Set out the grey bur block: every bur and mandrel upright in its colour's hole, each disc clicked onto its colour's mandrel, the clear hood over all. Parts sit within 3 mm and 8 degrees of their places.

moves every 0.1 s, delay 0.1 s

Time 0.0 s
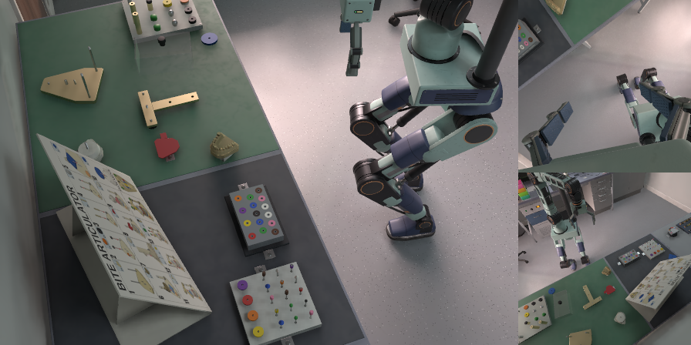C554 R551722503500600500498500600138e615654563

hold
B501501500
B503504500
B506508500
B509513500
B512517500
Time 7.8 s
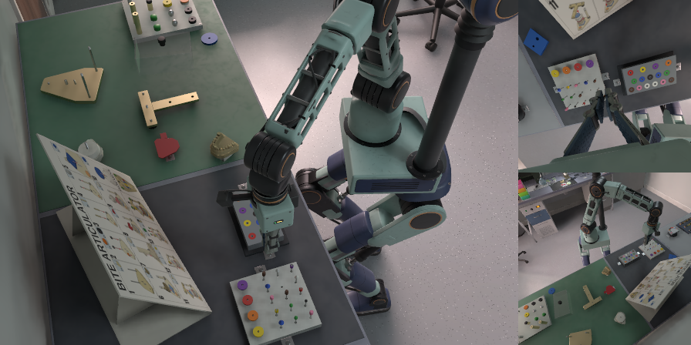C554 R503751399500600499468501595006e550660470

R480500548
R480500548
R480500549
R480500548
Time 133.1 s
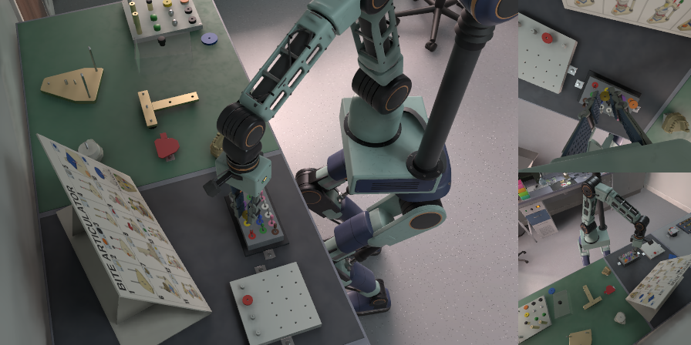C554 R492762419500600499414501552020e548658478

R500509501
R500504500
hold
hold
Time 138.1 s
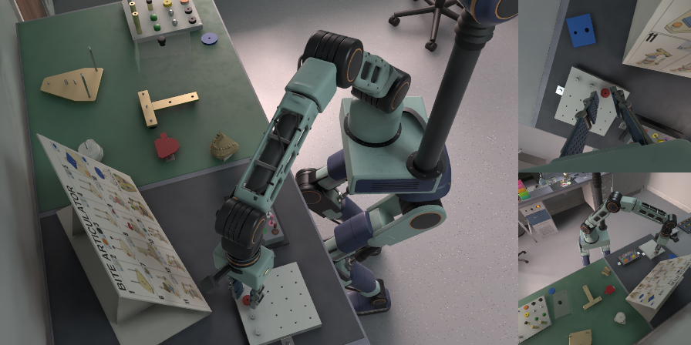C554 R493768373500600499414501552030e533678448

R500510500
R500508501
R500505500
R500503500
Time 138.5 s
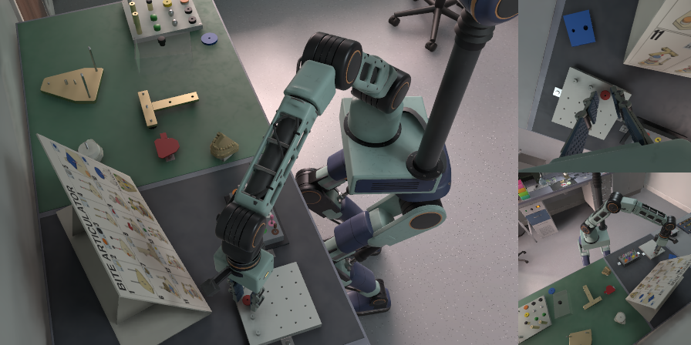C554 R493772373500600500414501552030e533678447

hold
hold
R500500500500500500483
hold
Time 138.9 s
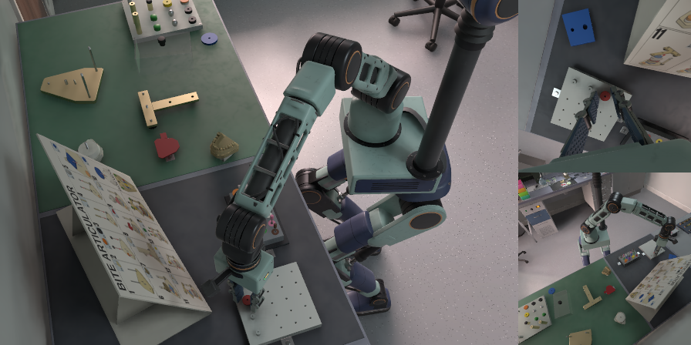C554 R493773373500600499414501552029e533678447

hold
hold
hold
hold
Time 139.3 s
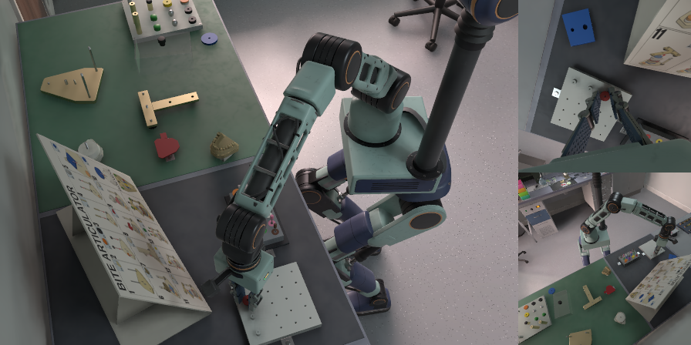C554 R493773373500600499414501552021e533678447

R500499500
R500492500
R500484501
R500474504
R500469510
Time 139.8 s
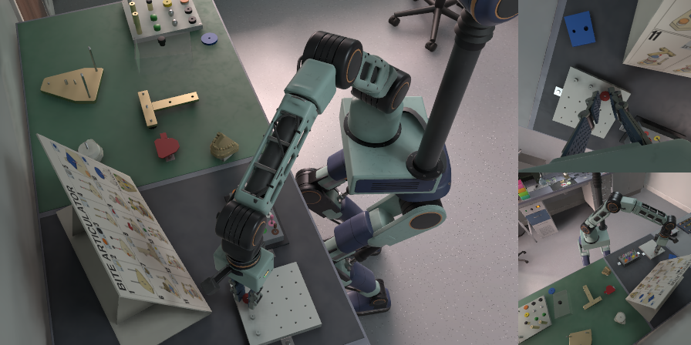C554 R493768373500600499414501552021e534677449

R501473525
R503484539
R503492547
R504498549
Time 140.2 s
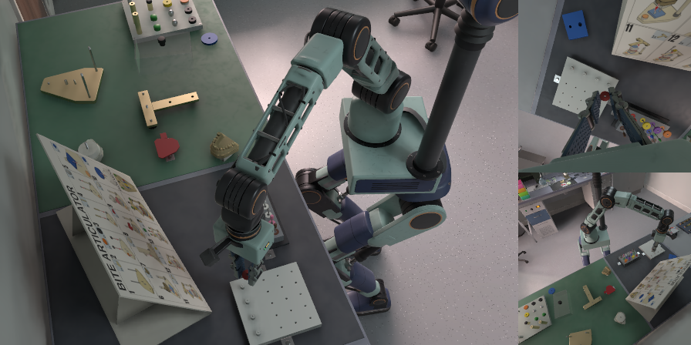C554 R493758386500600499414501552021e539667462

R504500548
R503501545501501500500
R502506536
R502513526
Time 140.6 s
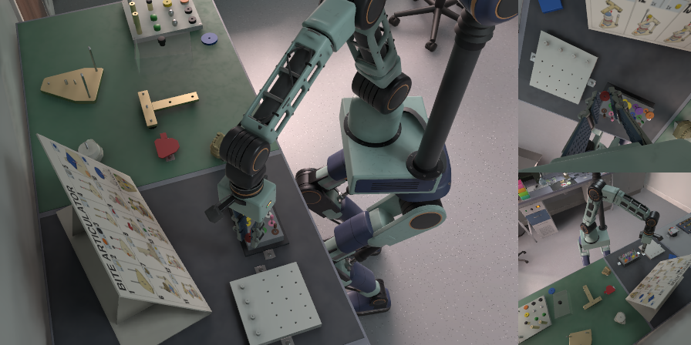C554 R494758406500600499415500552021e546660473

R501515513
R500512503
R500507500
hold
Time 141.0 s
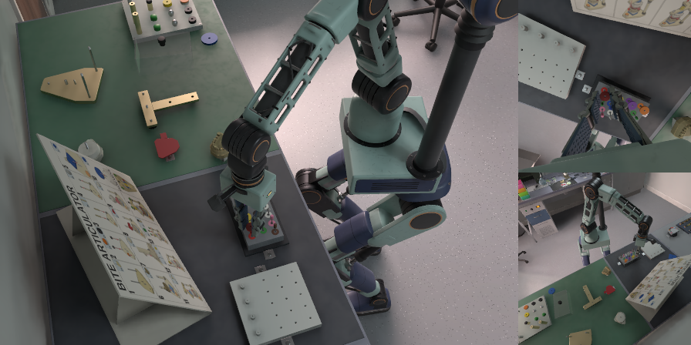C554 R494764411500600500415500552021e545660474

hold
hold
R500501500500499500500
R500502500
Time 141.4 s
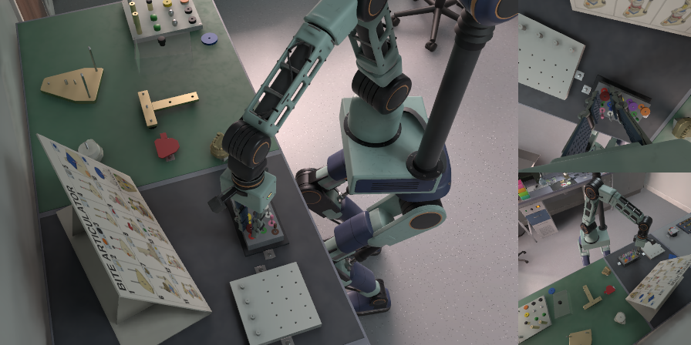C554 R494764411500600500415500552021e546660474

R500503500
R500503500
hold
hold
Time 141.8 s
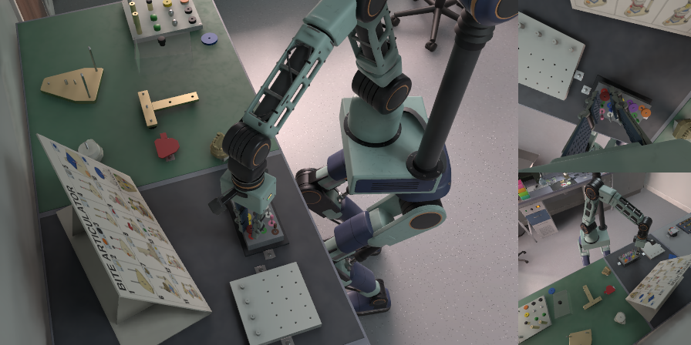C554 R494765411500600500414500552021e545660474

R500500500
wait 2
R500503500
R501506499
R501506499
R501507500
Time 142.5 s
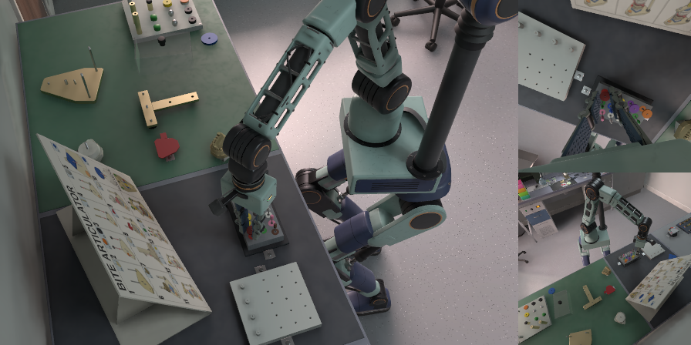C554 R494766411500600499414500552021e545660473

hold
hold
R500504501
R500501501
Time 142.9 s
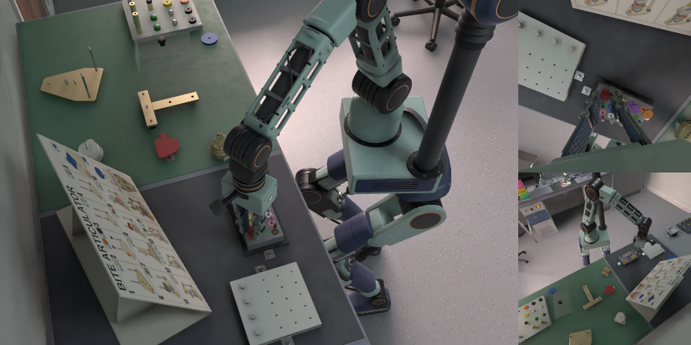C554 R495766411500600499414500552021e545660473

hold
R500501500
hold
hold
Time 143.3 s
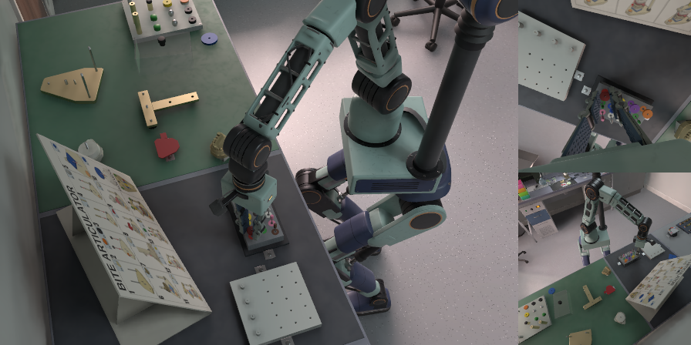C554 R495766411500600499414500552021e545660474

R500501500500500500510
R500501500499500500505
R500500500
R500499500500500500500
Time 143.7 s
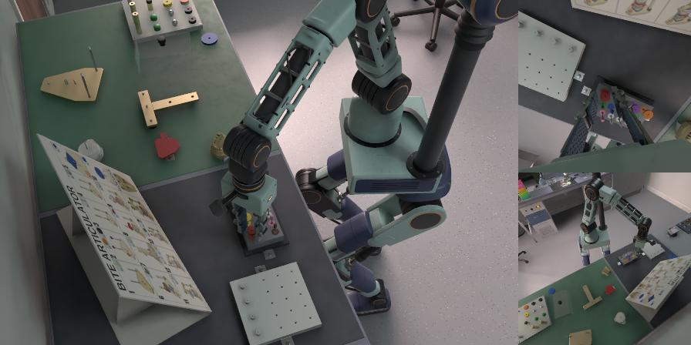C554 R494767411500600499414501552026e545660474

R500496500
R500487500
R500475501
R498464505
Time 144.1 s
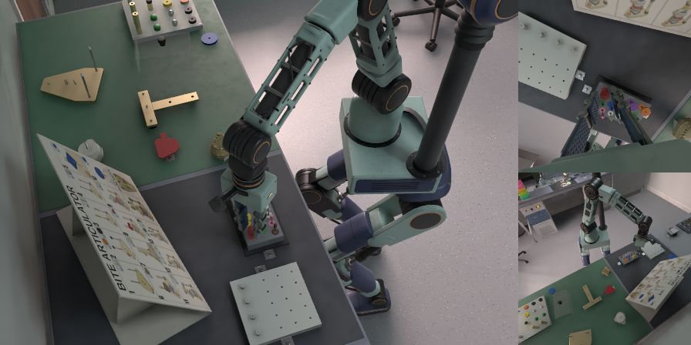C554 R495761411500600499414500552026e547659475

R494461513
R489472529
R483485542500499500500
R481494548500497500500
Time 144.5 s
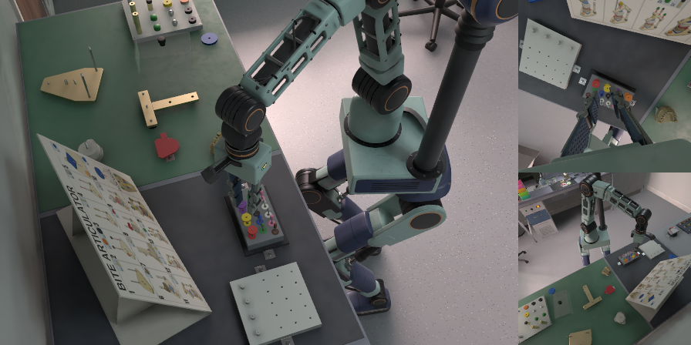C554 R489748423499600499414500551026e552656482

R481499549501495499516
R481500549501494500500
R481501550501493500500
R482500549501492500500
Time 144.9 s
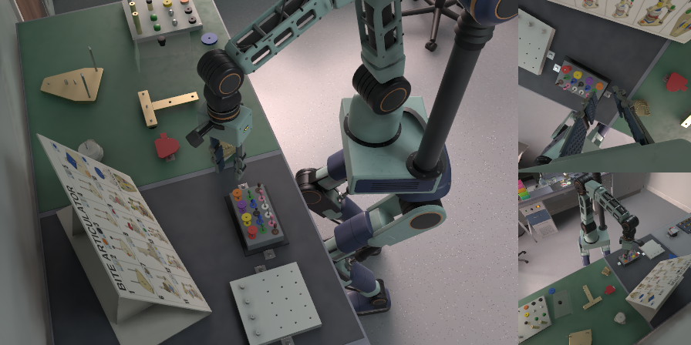C554 R480748444500600499410501543042e554655488

R480501549501491500500
R480500549500491500500
R481500549500491500500
R481500550501490500500
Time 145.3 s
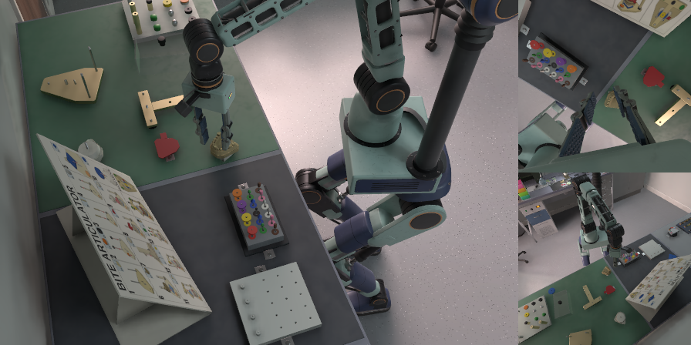C554 R471748466500600498405501530042e552655491

R481500550501489500500
R481500549501489500500
R481500550501490501500
R481501550501490501500
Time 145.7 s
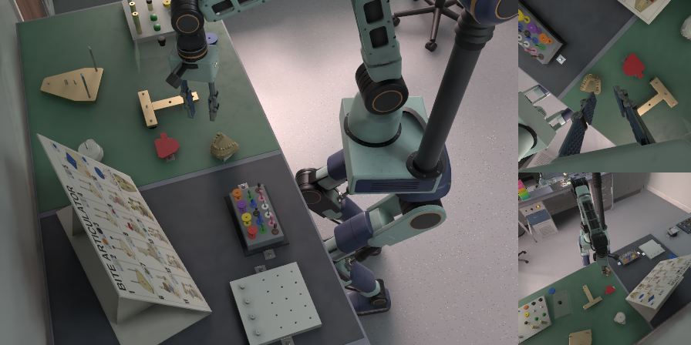C554 R462748487500600499401501515042e546657494

R481500549501490500500
R481500548501490500500
R481500549501491501500e479508508
R481500550500491501500
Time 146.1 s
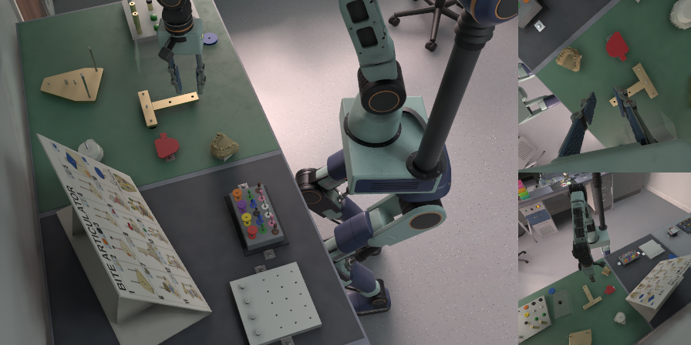C554 R453748509500600500400500500042e538660498

R480500548500492500500
R481501549501493500500
R481501550501494501500
R481500549501495501500
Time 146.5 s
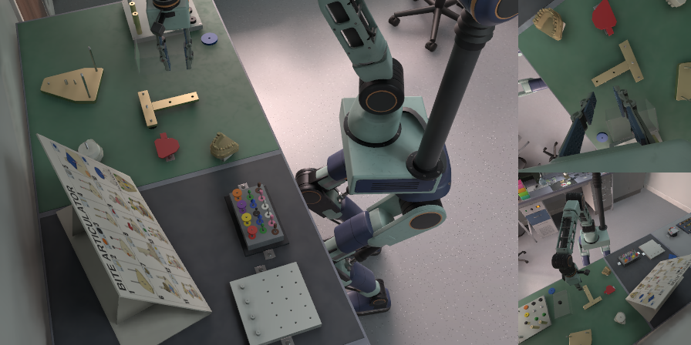C554 R444748530501600499401500489042e526666506

R481500548501496500500
R481501549
R482502547
R484505541
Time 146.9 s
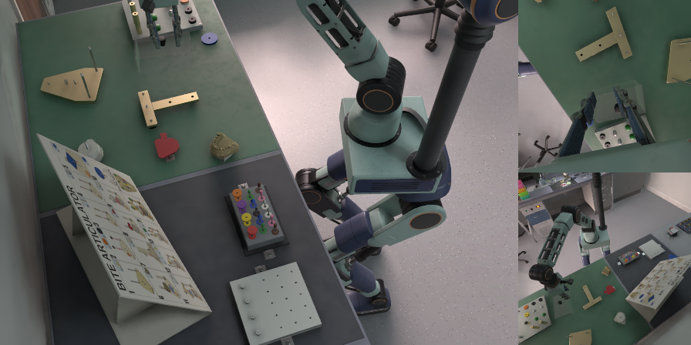C554 R435748551501600500401501485042e514676516

R487508533
R492512520
R496511507
R498506501500500501500
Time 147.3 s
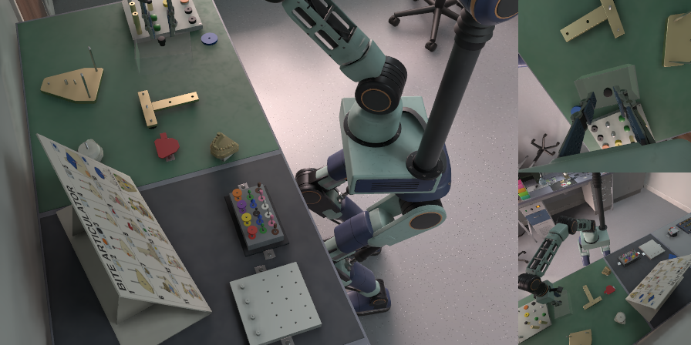C554 R431753561501600500401501485042e509684522

hold
hold
hold
R498505502
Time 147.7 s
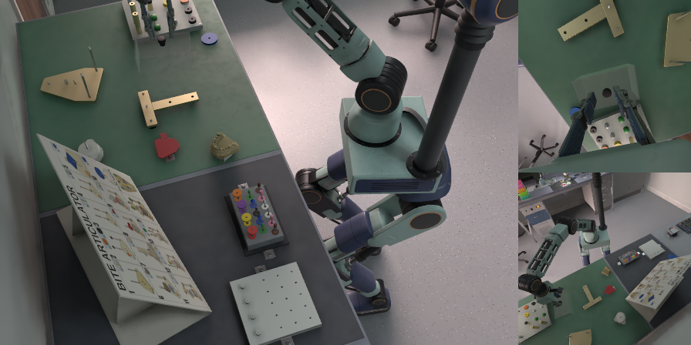C554 R430753561500600500401500485042e509684522

R496511505501501500500
R496514504
R499514501
R500511500
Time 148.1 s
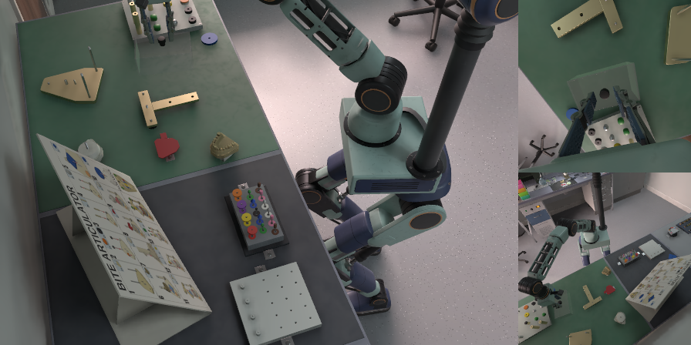C554 R429758562500600500401500486042e508686523

R500507500
hold
R500501500
R500500500500500501469
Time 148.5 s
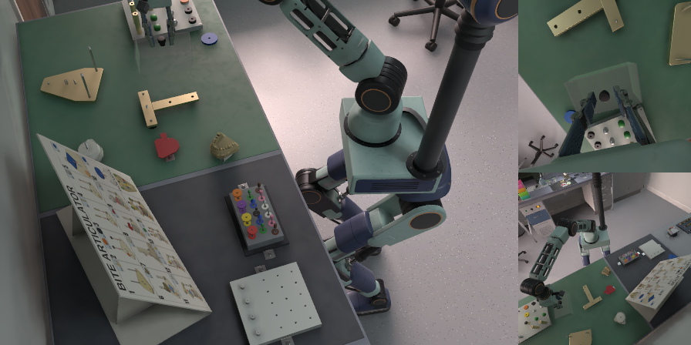C554 R429760562500600501401500486042e508686523

hold
hold
R500500500
hold
